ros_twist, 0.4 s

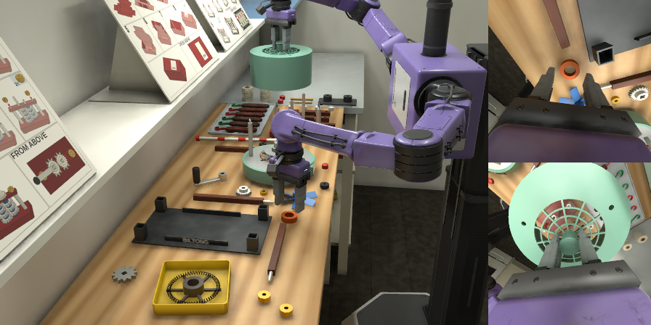R 470 -356 320, 0 0 -100, 79 -62 0, 35. L 449 280 49, -1 0 -100, 79 -61 0, 55. Base. Camera 467 1473 704, 7 -91 -41, -100 -6 -3

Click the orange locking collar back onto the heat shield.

right_twist: {linear: {x: 0.000, y: 0.000, z: 0.000}, angular: {x: 0.00, y: 0.00, z: 0.00}}
right_gripper: {position: 0.025}
left_twist: {linear: {x: 0.000, y: 0.002, z: -0.038}, angular: {x: 0.01, y: -0.02, z: -0.02}}
left_gripper: {position: 0.055}
cmd_vel: {linear: {x: 0.000, y: 0.000}, angular: {z: 0.000}}
